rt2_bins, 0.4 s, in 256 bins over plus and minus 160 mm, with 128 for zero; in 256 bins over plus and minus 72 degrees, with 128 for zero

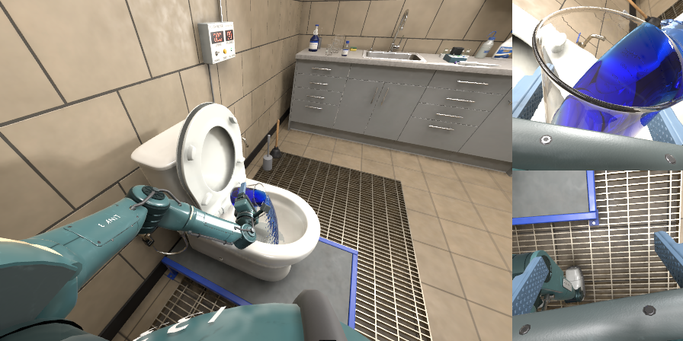R 201 -368 667, 33 1 -94, -2 -100 -1, 110. L 607 185 675, 97 22 -14, -3 -44 -90, 89. Base. Head 15 40. Camera 112 22 1241, 74 20 -64, 26 -97 0

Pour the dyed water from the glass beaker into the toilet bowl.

0 128 128 128 128 128 128 0 128 125 126 147 127 128 71 128 128 128 128 128
